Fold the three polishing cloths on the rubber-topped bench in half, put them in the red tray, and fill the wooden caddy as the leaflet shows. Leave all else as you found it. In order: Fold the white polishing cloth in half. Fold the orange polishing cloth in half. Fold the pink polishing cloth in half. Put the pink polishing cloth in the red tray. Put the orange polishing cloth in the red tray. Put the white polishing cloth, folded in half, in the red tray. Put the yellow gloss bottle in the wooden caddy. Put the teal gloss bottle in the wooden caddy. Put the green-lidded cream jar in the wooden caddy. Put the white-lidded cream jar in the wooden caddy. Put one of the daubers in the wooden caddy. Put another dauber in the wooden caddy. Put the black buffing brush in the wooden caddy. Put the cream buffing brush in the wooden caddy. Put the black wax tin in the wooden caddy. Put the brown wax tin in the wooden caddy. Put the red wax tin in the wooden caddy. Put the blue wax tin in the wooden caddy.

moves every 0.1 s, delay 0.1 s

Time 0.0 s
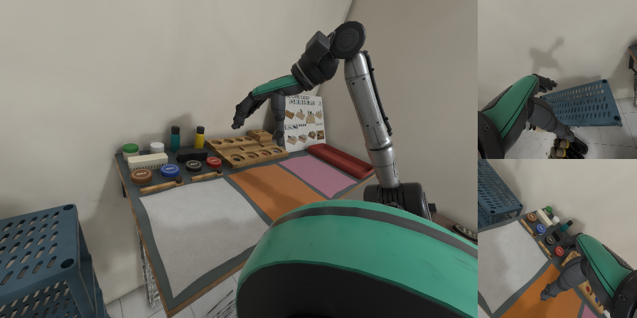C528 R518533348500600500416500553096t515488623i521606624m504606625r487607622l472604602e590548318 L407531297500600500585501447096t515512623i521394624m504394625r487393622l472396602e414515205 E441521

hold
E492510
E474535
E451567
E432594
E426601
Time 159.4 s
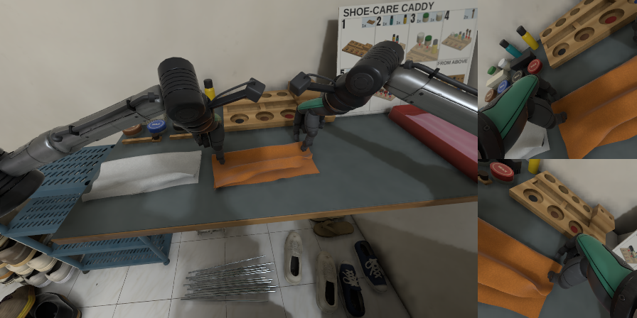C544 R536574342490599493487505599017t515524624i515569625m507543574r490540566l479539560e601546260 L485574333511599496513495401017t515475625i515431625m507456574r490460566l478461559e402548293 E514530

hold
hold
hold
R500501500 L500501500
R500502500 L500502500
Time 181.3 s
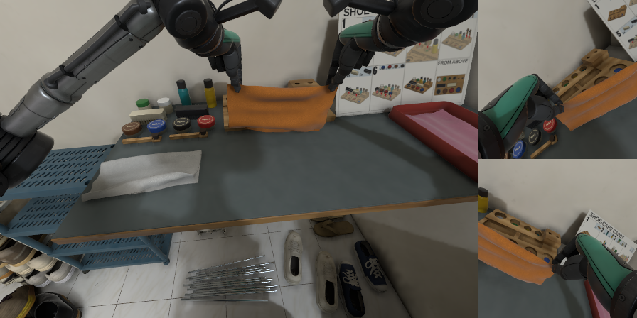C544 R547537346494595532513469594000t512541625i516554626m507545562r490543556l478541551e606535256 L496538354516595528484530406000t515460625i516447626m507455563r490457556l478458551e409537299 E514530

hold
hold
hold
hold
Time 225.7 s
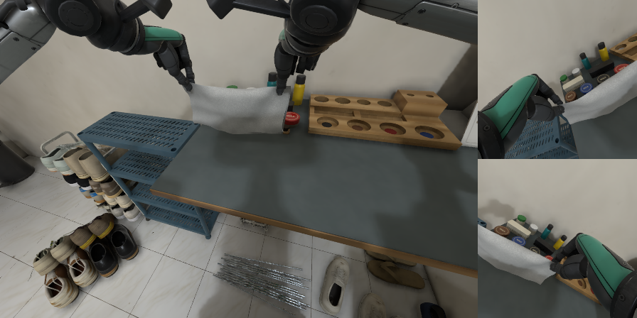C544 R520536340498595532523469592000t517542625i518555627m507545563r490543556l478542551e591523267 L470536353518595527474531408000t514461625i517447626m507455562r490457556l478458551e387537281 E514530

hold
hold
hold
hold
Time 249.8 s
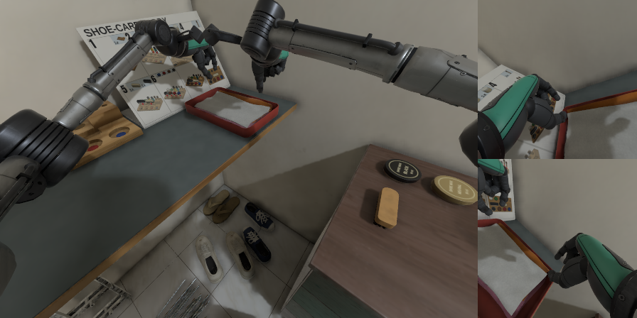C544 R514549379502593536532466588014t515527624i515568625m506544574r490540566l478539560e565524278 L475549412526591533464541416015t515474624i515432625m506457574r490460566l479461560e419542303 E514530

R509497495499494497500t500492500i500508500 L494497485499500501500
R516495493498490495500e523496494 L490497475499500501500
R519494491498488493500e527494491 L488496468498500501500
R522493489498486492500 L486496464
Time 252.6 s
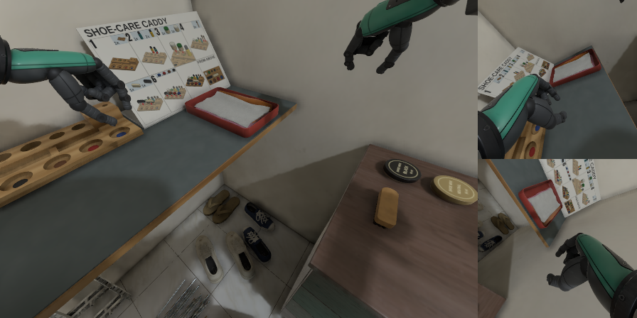C544 R568534354524591535417500556026t515519624i515576625m506544574r490540566l478539560e606522254 L440539327520596520461526412015t515474624i515432625m506457574r490460566l479461560e371526233 E514530

hold
R500500500
B500501502
B499502508
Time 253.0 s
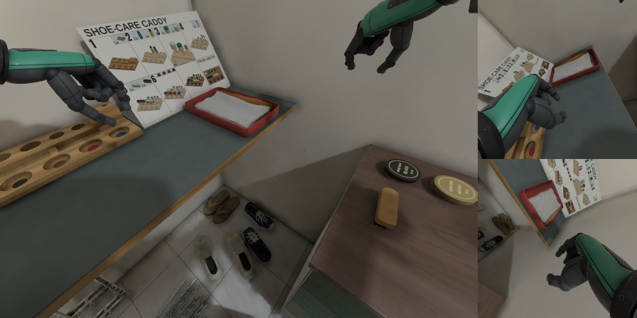C544 R568534354524591535417500556026t515519624i515576625m506544574r490540566l478539560e606522254 L440539327520596520461526412015t515474624i515432625m506457574r490460566l479461560e371526232 E514530

B497504517
B495507527
B493510537
B491512546
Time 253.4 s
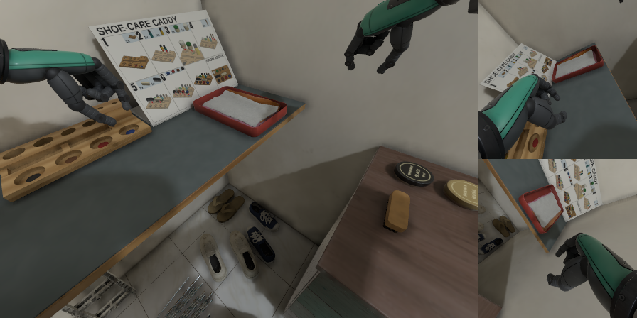C544 R568534354523591535417500556026t515519624i515576625m506544574r490540566l478539560e604522256 L440539327520596519461526412015t515474624i515432625m506457574r490460566l479461560e370525230 E514530

B489514554
B488516562
B487518569
B486519575
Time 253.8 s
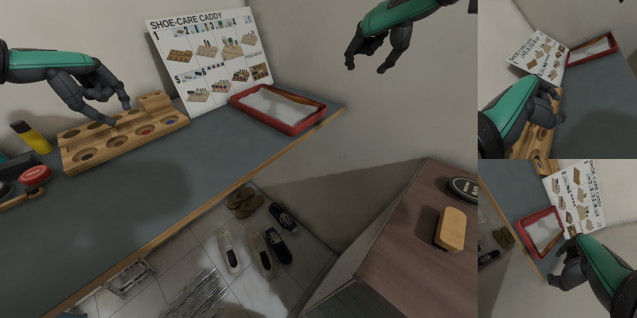C544 R568534354523591535417500556026t515519624i515576625m506544574r490540566l478539560e603522257 L440539327520596519461526412015t515474624i515432625m506457574r490460566l479461560e369525229 E514530

B485520579
B484521584
B483522587
B482522589
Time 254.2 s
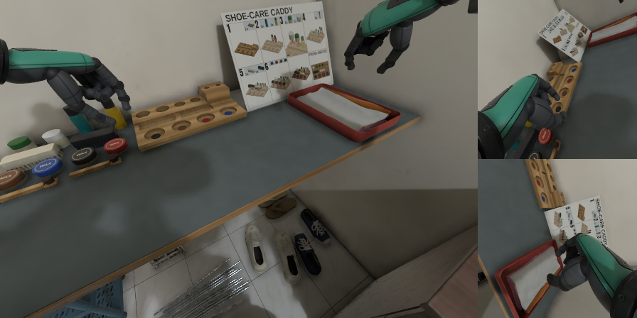C544 R568534354524591535417500556026t515519624i515576625m506544574r490540566l478539560e603522257 L440539327520596519461526412015t515474624i515432625m506457574r490460566l479461560e369525228 E514530

B482522589
B483522588
B484522587
B484521584
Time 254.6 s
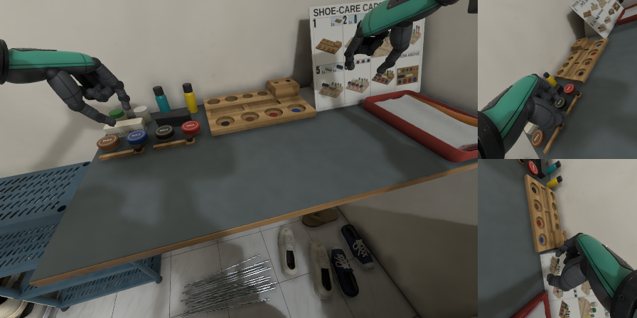C544 R568534354524591535417500556026t515519624i515576625m506544574r490540566l478539560e603522257 L440539327520596520461526412015t515474624i515432625m506457574r490460566l479461560e369526228 E514530

B484520580
B485519575
B487518569
B488516562
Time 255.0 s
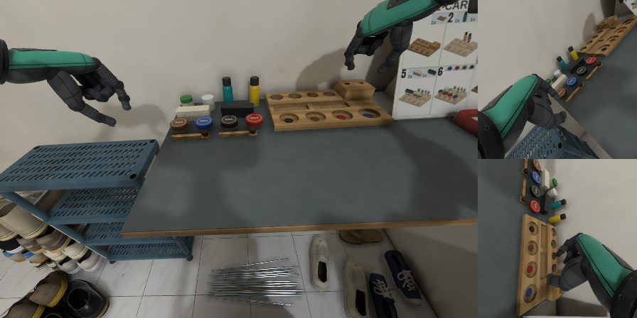C544 R568534354524591535417500556026t515519624i515576625m506544574r490540566l478539560e604522257 L440539327520596520461526412015t515474624i515432625m506457574r490460566l479461560e370526229 E514530

B490514555
B491512547
B493510538
B495507528
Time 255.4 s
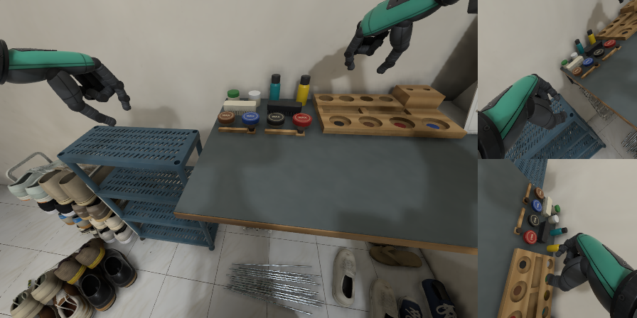C544 R568534354524591535417500556026t515519624i515576625m506544574r490540566l478539560e605522255 L440539327520596520461526412015t515474624i515432625m506457574r490460566l479461560e371526231 E514530

B497505518
B499503508
B504503502
B513506500
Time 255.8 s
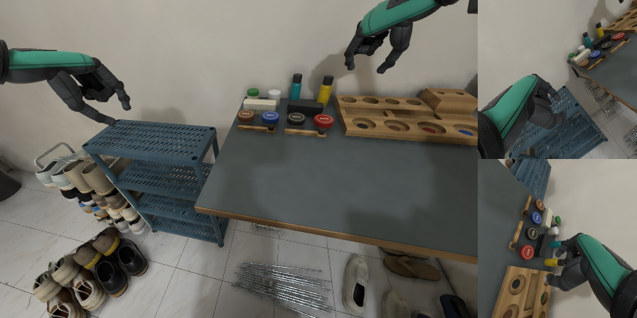C544 R568534354524591535417500556026t515519624i515576625m506544574r490540566l478539560e606522255 L440539327520596520461526412015t515474624i515432625m506457574r490460566l479461560e371526233 E514530

B522511500
B529516500
B534518500
B535519500
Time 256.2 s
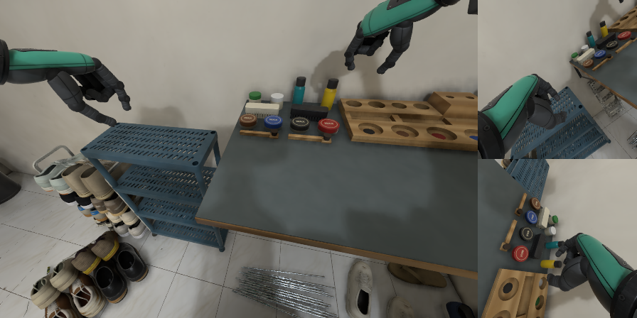C544 R568534354524591535417500556026t515519624i515576625m506544574r490540566l478539560e605522256 L440539327520596520461526412015t515474624i515432625m506457574r490460566l479461560e371526235 E514530

B533517500
B528515500
B521511500
hold
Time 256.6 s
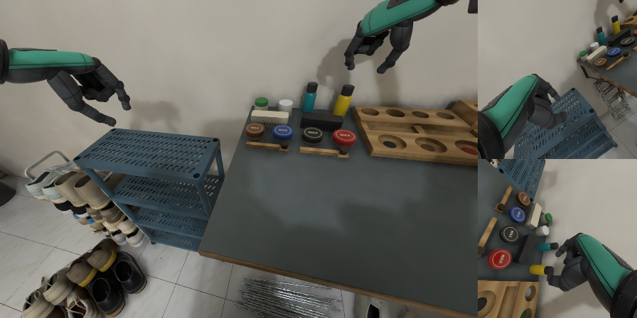C544 R568534354524591535417500556026t515519624i515576625m506544574r490540566l478539560e606522255 L440539327520596519461526412015t515474624i515432625m506457574r490460566l479461560e371525233 E514530

hold
hold
hold
hold
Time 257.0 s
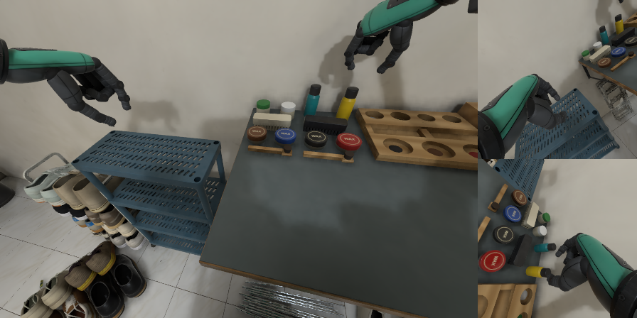C543 R568534354524591535417500556026t515519624i515576625m506544574r490540566l478539560e606522255 L440539327520596520461526412015t515474624i515432625m506457574r490460566l479461560e371526233 E514530

hold
hold
hold
E499500
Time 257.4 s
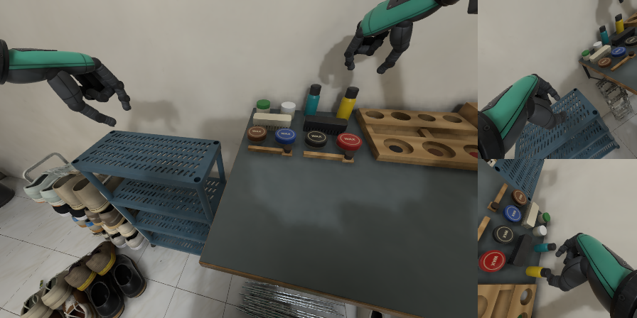C544 R568534354524591535417500556026t515519624i515576625m506544574r490540566l478539560e606522254 L440539327520596519461526412015t515474624i515432625m506457574r490460566l479461560e371525232 E514530

E485496
E458489
E425480
E400474
